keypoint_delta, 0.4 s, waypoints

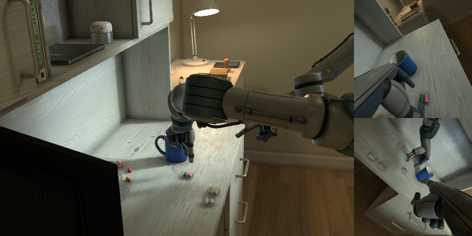R 262 529 1179, 6 99 15, -94 1 33, 0, tips 25 79 94, 27 140 92, 5 29 74, -8 26 69, -19 28 65. L 15 561 1185, 10 99 -8, 24 -11 -97, 25, tips 15 -16 122, 15 -74 123, 6 -36 87, -9 -31 78, -19 -32 71. Camera 1390, -1 35 94, 100 3 0

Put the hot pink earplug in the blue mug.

R511500516498500498498500498t501500500i500500500m500500501r499500501l501500500 L493502503522495507514497473t500489499i500510499m500500500r500500499l501500500
